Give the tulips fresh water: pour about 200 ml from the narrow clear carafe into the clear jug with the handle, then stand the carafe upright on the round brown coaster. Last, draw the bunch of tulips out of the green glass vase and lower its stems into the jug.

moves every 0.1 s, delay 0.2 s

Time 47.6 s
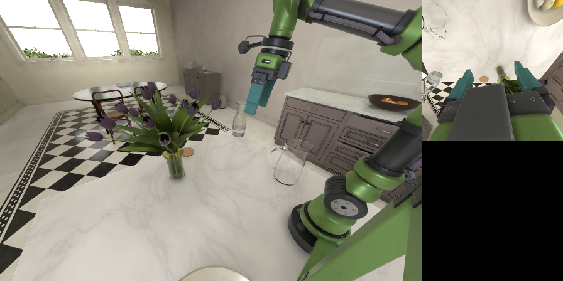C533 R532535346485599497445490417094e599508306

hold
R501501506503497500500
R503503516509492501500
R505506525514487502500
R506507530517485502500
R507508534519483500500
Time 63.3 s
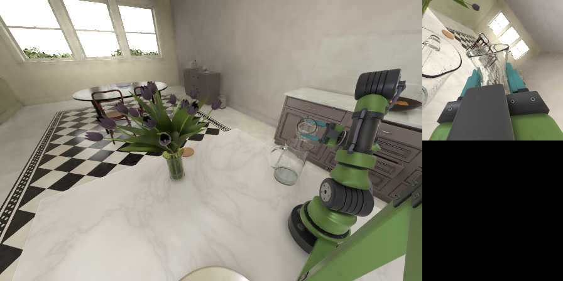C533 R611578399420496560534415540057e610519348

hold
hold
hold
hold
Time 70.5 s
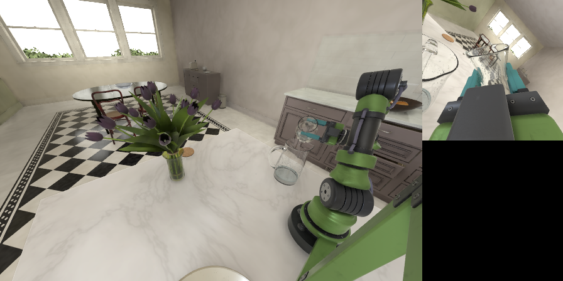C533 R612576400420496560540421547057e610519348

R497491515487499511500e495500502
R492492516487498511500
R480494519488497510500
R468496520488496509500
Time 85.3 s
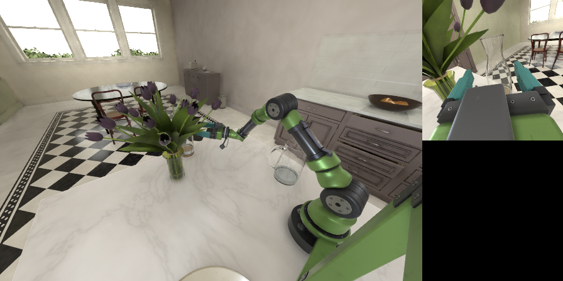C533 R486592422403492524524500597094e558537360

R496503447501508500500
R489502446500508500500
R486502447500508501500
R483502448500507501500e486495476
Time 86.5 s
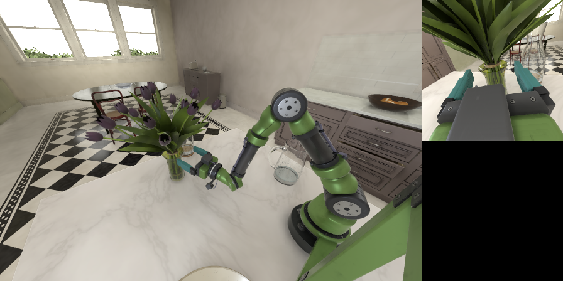C533 R472594369418489556556500583094e547528335

hold
hold
R500500500
hold
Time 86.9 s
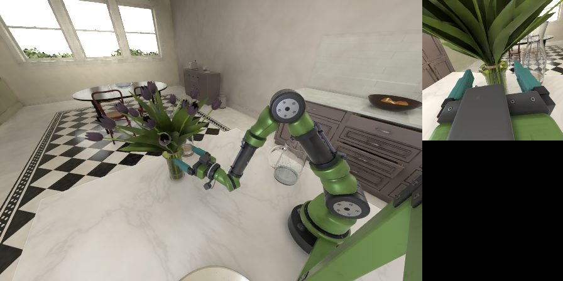C533 R471594369418489556557501582094e547528335

hold
hold
hold
hold
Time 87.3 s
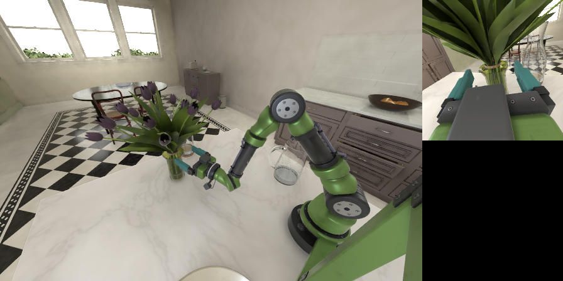C533 R471594369418489556557501582094e547528335

R492500505
R484500510
R478499514
R474500517
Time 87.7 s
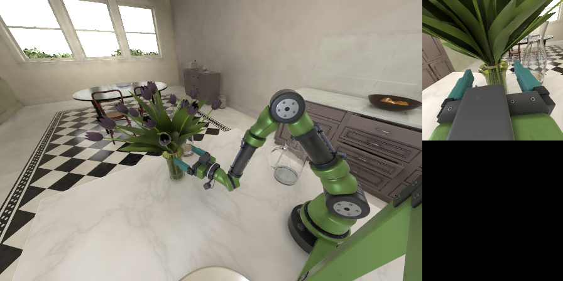C533 R470595370418489556557501582094e546528335

R473500518
R475500517
R479500514
R484500511500500499482
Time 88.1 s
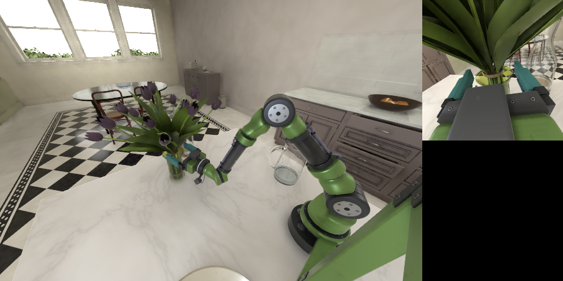C533 R459594377418489556557501582094e543532337

R491498506
R497497502
hold
hold
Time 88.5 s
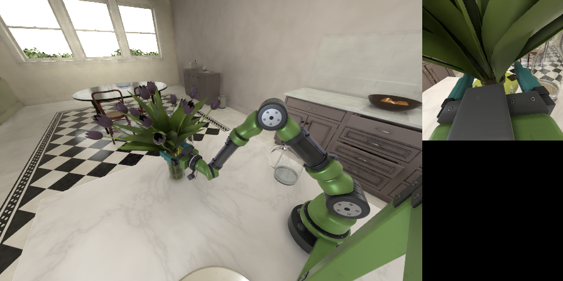C533 R452594382418490557557500582094e541535338

hold
R500498500501500501485
hold
R500499500500500500500
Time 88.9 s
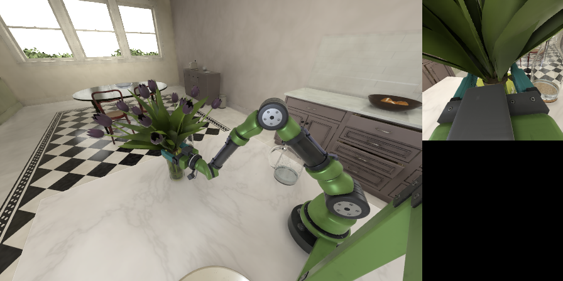C533 R452594382418490556557500582077e541535338

R500499500
R500499500500500500490
hold
hold
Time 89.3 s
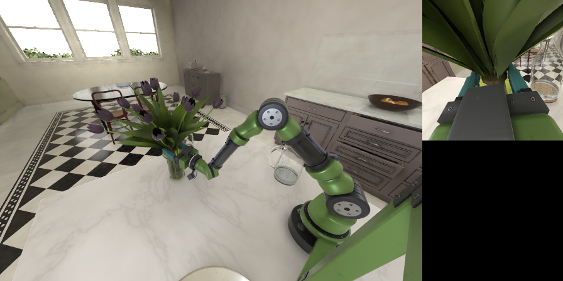C533 R452594382418490556557500582063e541535338

hold
hold
hold
hold
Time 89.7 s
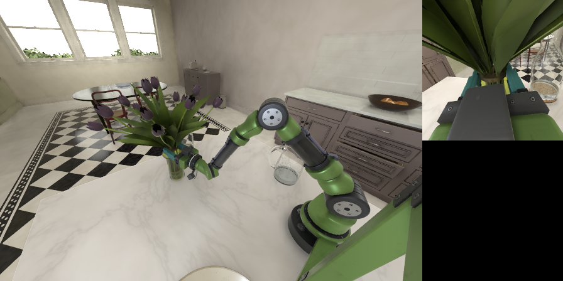C533 R452594382418490557557500582055e541535338

hold
R500499500500500500492
hold
hold
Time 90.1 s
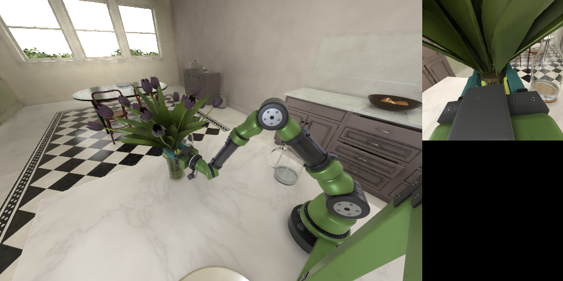C533 R452594382418490557557500582055e541535338

hold
hold
hold
hold
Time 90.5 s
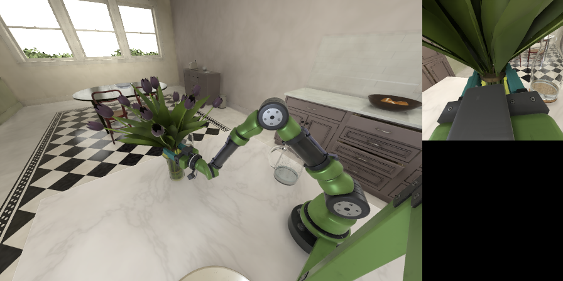C533 R452594382418490557557500582054e541535338

R500499500500500501492
hold
hold
hold
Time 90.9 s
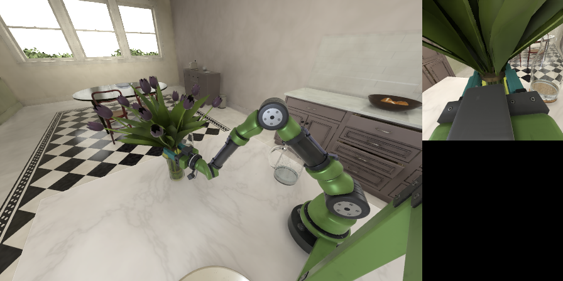C533 R452594382418490557557500582052e541535338

hold
hold
hold
hold
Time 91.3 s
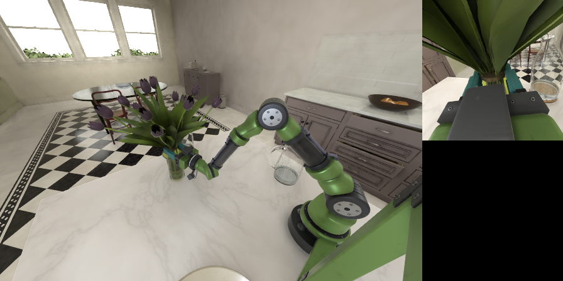C533 R452594382418490557557500582051e541535338

hold
hold
hold
hold
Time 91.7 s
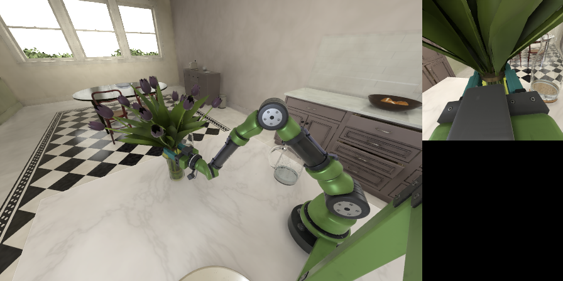C533 R452594382418490557557500582051e541535338

hold
hold
hold
hold
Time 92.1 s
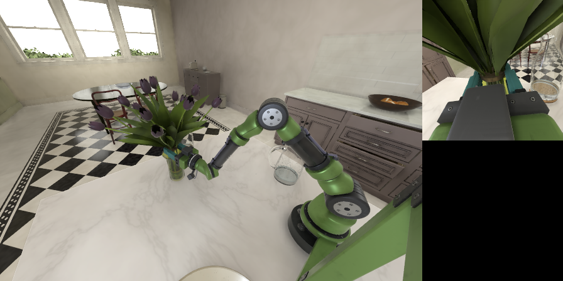C533 R452594382418490557557500582051e541535338

hold
hold
hold
hold
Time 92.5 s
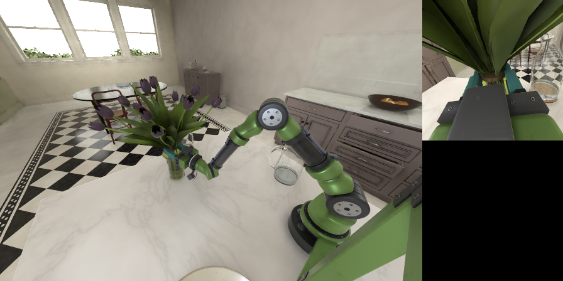C533 R452594382418490557557500582051e541535338

hold
hold
hold
hold
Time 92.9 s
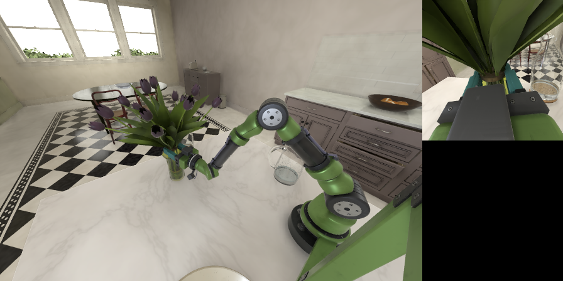C533 R452594382418490557557500582051e541535338

hold
hold
hold
hold
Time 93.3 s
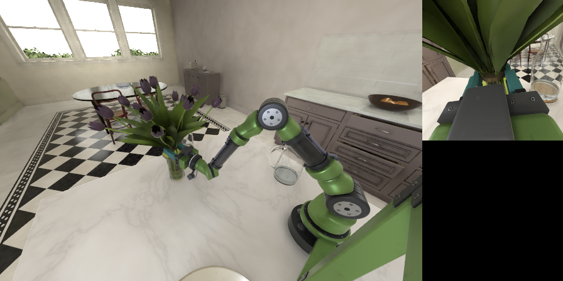C533 R452594382418490557557500582051e541535338

hold
hold
hold
hold
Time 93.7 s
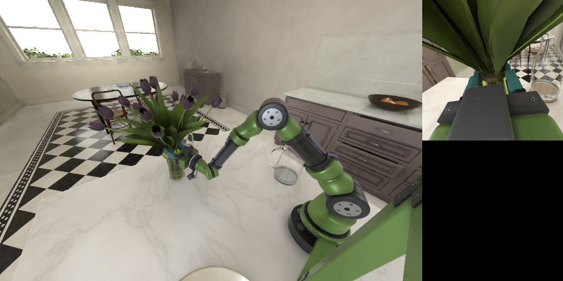C533 R452594382418490557557500582051e541535338

hold
hold
hold
hold
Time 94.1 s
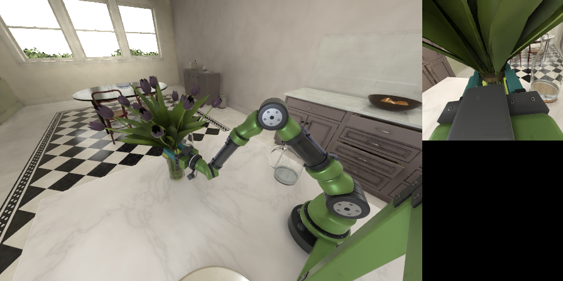C533 R452594382418490557557500582051e541535338

hold
hold
hold
R500491500
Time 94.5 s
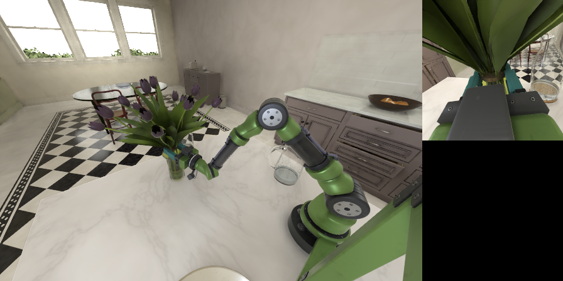C533 R452594382418490557557500582051e541535338

R500483500
R500473500
R500464500
R500454500
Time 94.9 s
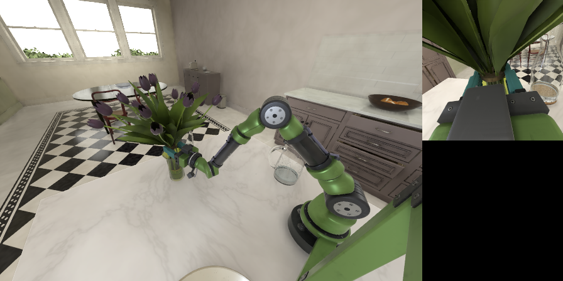C533 R452591382418490557557500582051e543533337

R500448500
R500445500501500501500
R500445500
R500445500
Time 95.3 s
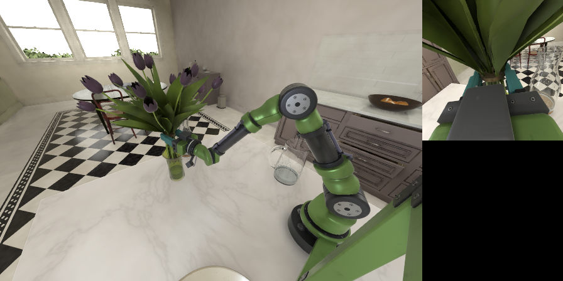C533 R452575382418490557557500582051e552523332

R500445500
R505449500501500503500
R512456499502499504500
R527468499503498504500
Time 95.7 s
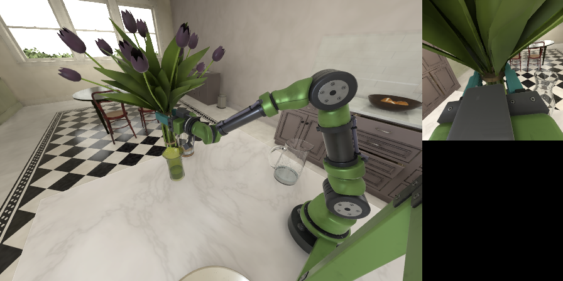C533 R452549382418490556557500582051e562516326

R541480499502497503500
R549489500501496502500
R552495500500496500500
R554498500499496500500
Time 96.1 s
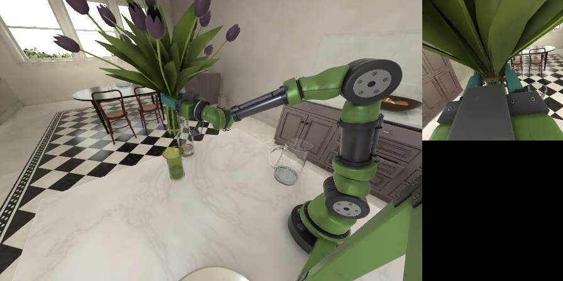C533 R463535381417484554554500584051e575511321

R555499499499496500500
R554499499500496500500
R554498499500496500500
R554498500499496500500
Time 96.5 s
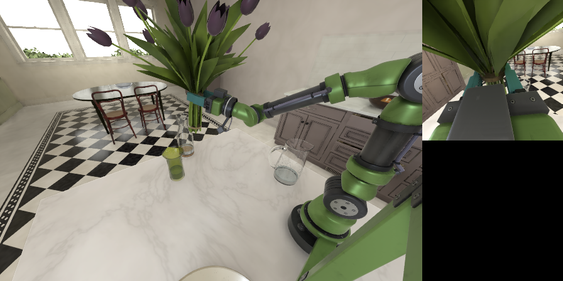C533 R486533380414484548548500587051e592508311

R554498500499496500500
R554499500499496500500
R554498499500496500492
R554498500500496500500
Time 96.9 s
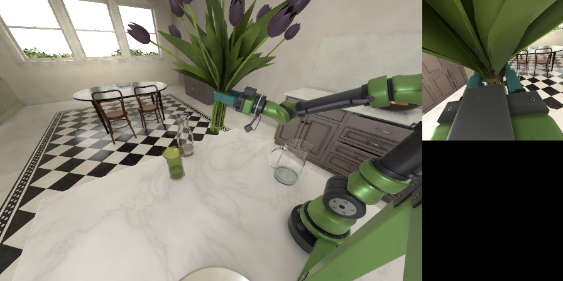C533 R510532380411484542543499590050e606509301

R554498500499496500500
R555498500499496501500
R555498499499496501500
R554498499499496500500
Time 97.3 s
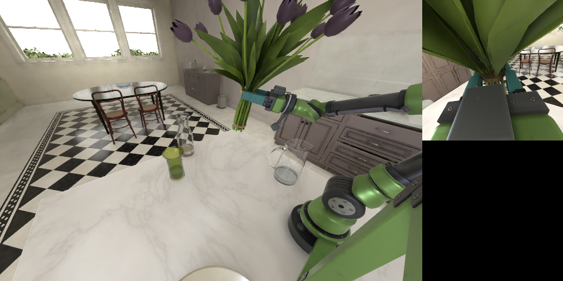C533 R533531379408484536537499593050e616513292

R554498500499496499500
R554498500499496500500
R554498499499496500500
R553498499500496500500
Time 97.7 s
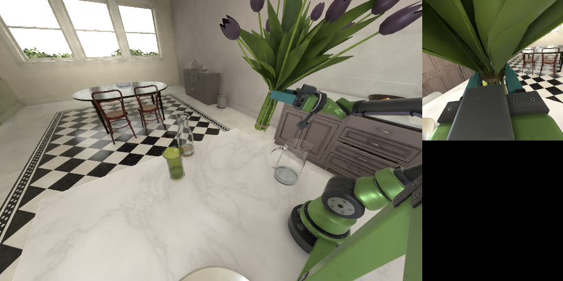C533 R557531378406484530531499595050e622517288

R551498500500497500500
R544499500499497500500
R537499500499497500500
R527498500
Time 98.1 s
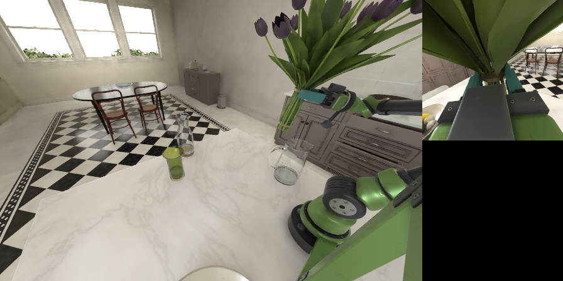C533 R579530378405483525525499597050e629520288

R518498500500499500500
R508499500
hold
hold
